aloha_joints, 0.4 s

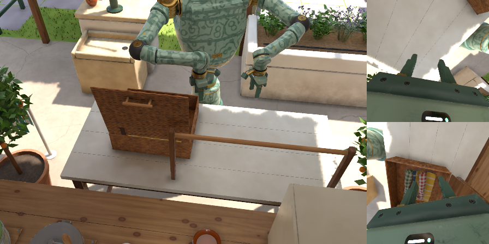R joints 72 44 -81 110 -139 110 120, 401 -188 346, 0 1 -100, 100 0 0, 52. L joints 84 25 -97 93 113 -96 8, 445 91 336, 0 -1 -100, -100 -1 0, 54. Torso joints 600. Base. Camera 1575 -593 1474, -66 18 -73, 27 96 0
[1.459, 0.441, -1.687, 1.620, 1.967, -1.676, 0.136, 0.49, 1.255, 0.770, -1.418, 1.928, -2.424, 1.913, 2.090, 0.47, 0.600, 0.000, 0.000, 0.000]

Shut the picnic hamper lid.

[1.460, 0.441, -1.687, 1.621, 1.967, -1.677, 0.138, 0.49, 1.305, 0.817, -1.396, 1.965, -2.404, 1.959, 2.092, 0.40, 0.600, 0.000, 0.000, 0.000]
